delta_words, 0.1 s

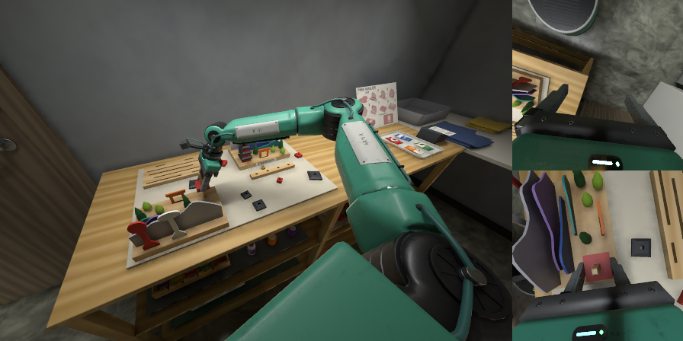R -204 451 474, -39 90 -18, -42 0 91, 47. L -513 310 19, 0 100 0, -82 0 -57, 110. Base. Head -34 39. Camera 564, 0 63 78, 100 0 0

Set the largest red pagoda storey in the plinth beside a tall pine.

R down 23 away 1 close 12 L right 0 B500500500
